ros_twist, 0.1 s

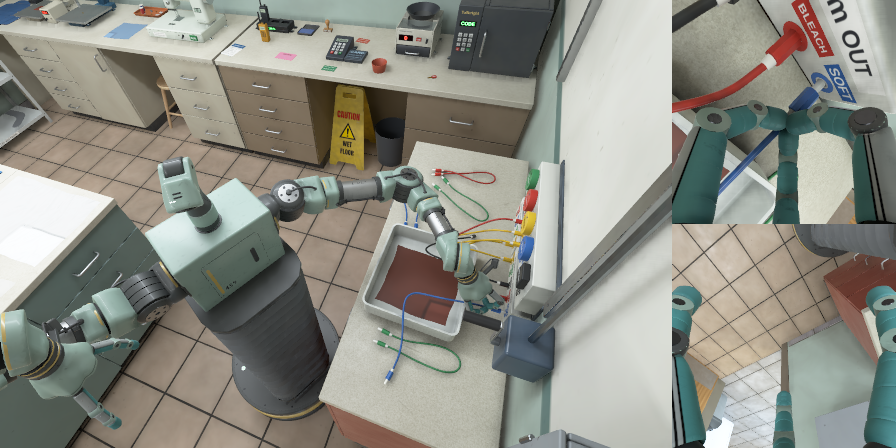R 218 -344 441, 0 0 -100, 57 82 0, 142, tips 0 -82 147, 71 41 147, -71 41 147. L 590 494 106, 51 20 -84, 78 31 55, 2, tips 0 10 131, 8 0 135, -9 0 135. Base. Camera 679 -77 1132, -50 35 -79, 66 75 -8

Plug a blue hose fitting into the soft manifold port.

right_twist: {linear: {x: 0.000, y: 0.000, z: 0.000}, angular: {x: 0.00, y: 0.00, z: 0.00}}
right_gripper: {position: 0.142}
right_thumb: {thumb_x: 0.000, thumb_y: 0.000, thumb_z: 0.000}
right_index: {index_x: 0.000, index_y: 0.000, index_z: 0.000}
right_middle: {middle_x: 0.000, middle_y: 0.000, middle_z: 0.000}
left_twist: {linear: {x: 0.023, y: 0.009, z: 0.008}, angular: {x: 0.00, y: 0.00, z: 0.00}}
left_gripper: {position: 0.000}
left_thumb: {thumb_x: 0.000, thumb_y: 0.000, thumb_z: 0.000}
left_index: {index_x: 0.000, index_y: 0.000, index_z: 0.000}
left_middle: {middle_x: 0.000, middle_y: 0.000, middle_z: 0.000}
cmd_vel: {linear: {x: 0.000, y: 0.000}, angular: {z: 0.00}}
